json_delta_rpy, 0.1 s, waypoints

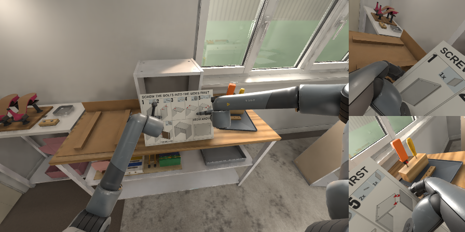R 679 -290 911, 76 38 -53, 31 -93 -22, 96, tips 17 -11 122, 28 98 125, 6 105 125, -18 105 121. L 681 40 911, 76 -38 -53, -32 -93 20, 96, tips 17 12 122, 28 -99 125, 6 -105 124, -18 -105 121. Base. Head -9 39. Camera 135 -13 1359, 77 -12 -63, -15 -99 0

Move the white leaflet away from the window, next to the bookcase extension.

{"right": {"position": {"x": 0.0, "y": 5.5, "z": 1.5}, "rotation": {"roll": -0.2, "pitch": 0.1, "yaw": 0.3}, "grip": 0.85, "thumb": {"thumb_x": 0.1, "thumb_y": -0.1, "thumb_z": 0.0}, "index": {"index_x": -1.9, "index_y": -9.3, "index_z": 2.0}, "middle": {"middle_x": 0.0, "middle_y": 1.0, "middle_z": 0.0}, "ring": {"ring_x": -0.5, "ring_y": 0.3, "ring_z": 0.0}}, "left": {"position": {"x": -1.0, "y": -4.9, "z": 0.4}, "rotation": {"roll": 0.0, "pitch": -0.2, "yaw": -0.3}, "grip": 0.86, "thumb": {"thumb_x": 0.0, "thumb_y": 0.8, "thumb_z": 0.4}, "index": {"index_x": -1.9, "index_y": 10.6, "index_z": 2.1}, "middle": {"middle_x": 0.0, "middle_y": 0.2, "middle_z": 0.0}, "ring": {"ring_x": -0.1, "ring_y": 0.0, "ring_z": 0.0}}, "head": {"pan": 0.1, "tilt": 0.5}}
